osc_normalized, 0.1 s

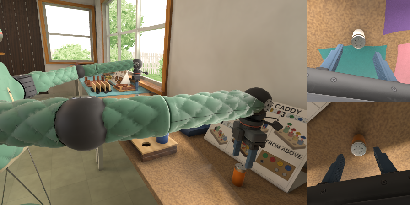R 1068 -304 887, 0 0 -100, 0 -100 0, 62. L 738 698 909, 0 0 -100, 0 -100 0, 65. Base. Camera 676 -787 1235, 14 95 -29, 99 -13 5

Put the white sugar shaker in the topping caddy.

[0.000, 0.000, 0.000, 0.000, 0.000, 0.000, -0.13, 0.004, 0.000, -0.028, 0.000, 0.000, 0.000, -0.17, 0.000, 0.000, 0.000]
